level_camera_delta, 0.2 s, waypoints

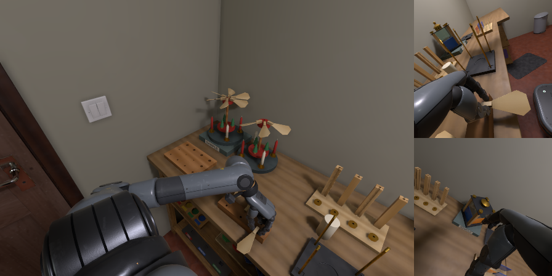R 554 325 0, 0 100 0, 81 0 59, 96, tips 17 -13 122, 29 106 123, 6 107 125, -18 107 121. L 166 604 324, -10 98 -16, -93 -4 36, 2, tips 16 -33 124, 25 -59 126, 6 -44 75, -13 -40 67. Base. Head 54 36. Camera 1474, 0 59 81, 100 0 0

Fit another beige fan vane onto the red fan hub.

R500500501t500500500 L499502500500500501498t500499499i499507499m500500500r500500500 B500500500 E500500
